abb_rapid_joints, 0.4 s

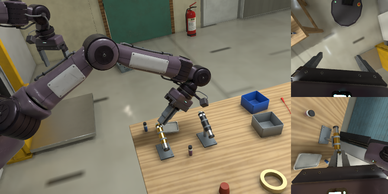R joints -58 143 -29 59 -13 108 58, 356 -550 115, -56 54 -63, -59 26 76, 13. L joints 160 -10 -133 86 -27 71 -158, 436 -81 289, 0 0 -100, 0 100 0, 110. Torso joints 615. Camera -242 -786 677, 74 36 -57, 34 -93 -15
T_ROB_R: MoveAbsJ [-57.8,143.3,-28.9,58.9,-13.2,108.3,58.1], vmax, fine, tool0;
T_ROB_R: g_MoveTo 12.7;
T_ROB_L: MoveAbsJ [159.8,-9.8,-133.0,86.0,-26.5,71.2,-158.0], vmax, fine, tool0;
T_ROB_L: g_MoveTo 110.0;
Set_torso [615.1];

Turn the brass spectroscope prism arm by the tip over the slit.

T_ROB_R: MoveAbsJ [-57.5,143.7,-29.1,59.8,-13.1,107.8,57.8], vmax, fine, tool0;
T_ROB_R: g_MoveTo 9.7;
